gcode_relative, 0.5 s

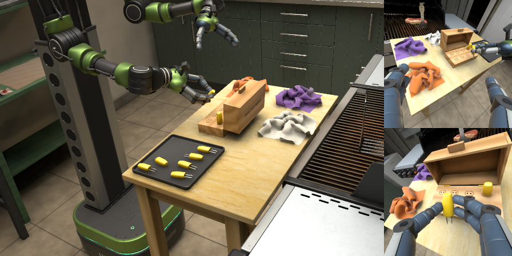R 641 -94 100, 72 44 -54, 33 -90 -28, 15, tips 0 -16 145, 12 16 146, -12 16 146. L 546 141 177, 67 -55 -50, -58 -81 12, 126, tips 0 75 145, 12 -74 147, -12 -74 147. Base. Camera 1309 -1099 687, -52 69 -51, 83 54 -11

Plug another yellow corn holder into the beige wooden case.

T1 G91 G1 X23.4 Y-7.0 Z3.2 A1.0 B-17.0 C-9.0 S0.3
